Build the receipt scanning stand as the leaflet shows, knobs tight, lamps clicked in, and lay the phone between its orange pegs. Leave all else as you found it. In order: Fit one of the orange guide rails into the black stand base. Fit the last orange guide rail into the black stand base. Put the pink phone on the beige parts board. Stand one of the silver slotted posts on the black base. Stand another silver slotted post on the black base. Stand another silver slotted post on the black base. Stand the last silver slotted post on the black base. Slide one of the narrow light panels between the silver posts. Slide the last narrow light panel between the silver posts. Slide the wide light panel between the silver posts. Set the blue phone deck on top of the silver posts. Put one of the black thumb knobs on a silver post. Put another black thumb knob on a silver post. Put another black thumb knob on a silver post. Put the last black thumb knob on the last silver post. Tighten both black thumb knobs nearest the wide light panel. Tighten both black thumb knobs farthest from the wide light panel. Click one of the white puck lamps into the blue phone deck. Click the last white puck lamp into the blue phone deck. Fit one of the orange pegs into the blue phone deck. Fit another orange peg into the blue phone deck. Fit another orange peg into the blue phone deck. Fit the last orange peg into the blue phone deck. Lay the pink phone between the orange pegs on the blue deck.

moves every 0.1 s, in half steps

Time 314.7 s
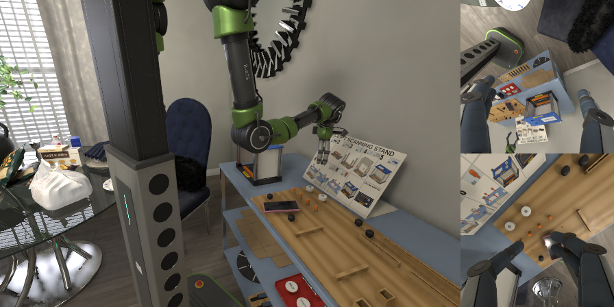C521 R596593465498600496469496405042t500470645i512529646m488529646e515550413 L395552576532594490530500595126t500575645i512426647m488426647e411548506

R577574389497530500500
R574584394499530499500
R570594399499532499500
R568600402497532500500
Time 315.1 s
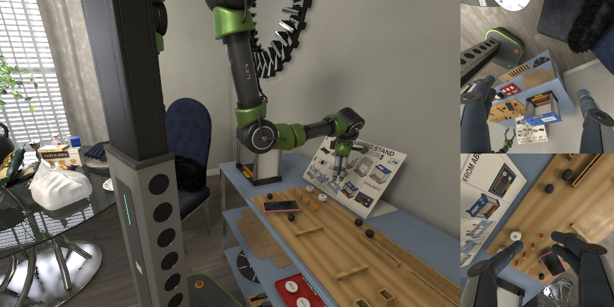C521 R608605448497600496454495411044t500469646i512530646m488530647e519549411 L395552576532594490530500595126t500575645i512426647m488426647e411548506

R563602406497532500500
R564600409496530499500
R557592419497528500500
R550582429499524499500
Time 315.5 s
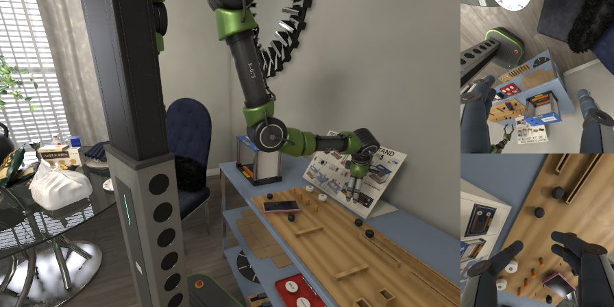C521 R618621434495600495440493420044t500469646i512530646m488530647e526547410 L395552576532594490530500595126t500575645i512426647m488426647e411548506

R535568448499518499500
R520556467
R508542483
R503528494
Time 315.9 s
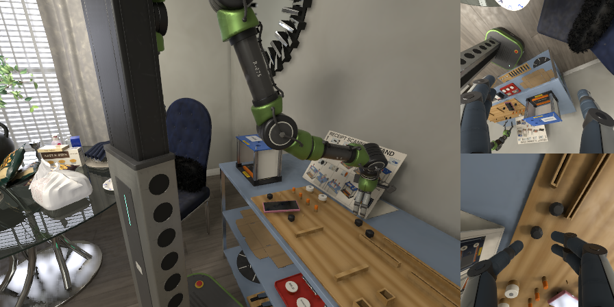C521 R622630428495600495434493425044t500469646i512530646m488530647e532545409 L395552576532594490530500595126t500575645i512426647m488426647e411548506

R500518497
R499512499
hold
hold
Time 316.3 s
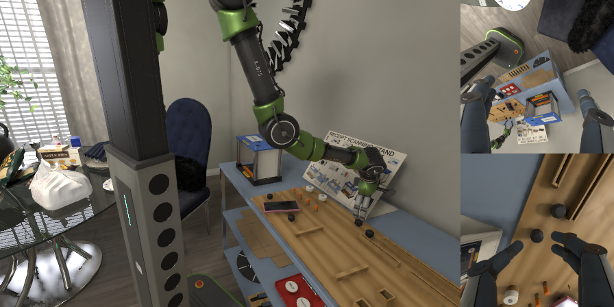C521 R623633428495600495434493425044t500469646i512530646m488530647e534545409 L395552576532594490530500595126t500575645i512426647m488426647e411548506

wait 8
R500500500
hold
R499500501
hold
hold
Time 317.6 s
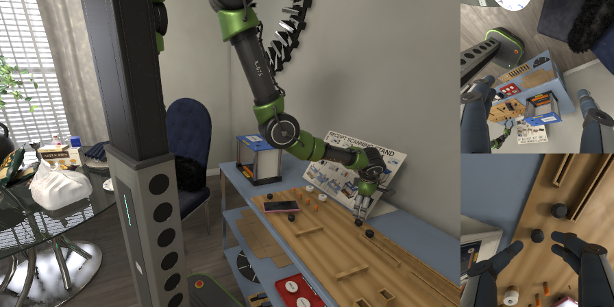C521 R623633428495600495434493425044t500469646i512530646m488530647e534545410 L395552576532594490530500595126t500575645i512426647m488426647e411548506

hold
R499514499
R496528499
R497538500
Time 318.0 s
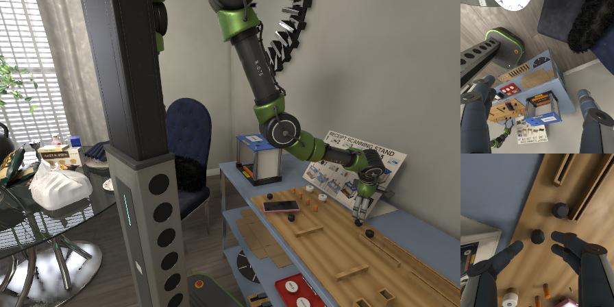C521 R622636428495600495434493425044t500469646i512530646m488530647e534545410 L395552576532594490530500595126t500575645i512426647m488426647e411548506

R497538500
R499532499
R497526497
R500518497
